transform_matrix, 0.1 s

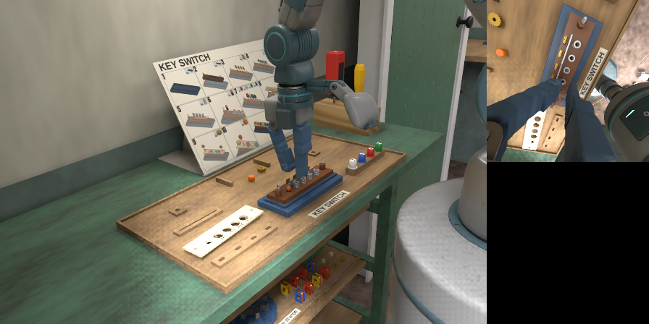R 429 87 80, -5 -3 -100, -89 -46 6, 13. Camera -243 485 442, 85 -35 -40, -41 -91 -6
matrix: 0.461 -0.886 -0.055 0.429 -0.888 -0.460 -0.028 0.087 0.000 0.062 -0.998 0.080; gripper: 0.013

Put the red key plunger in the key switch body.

matrix: 0.446 -0.894 -0.045 0.444 -0.895 -0.445 -0.024 0.031 0.001 0.051 -0.999 0.083
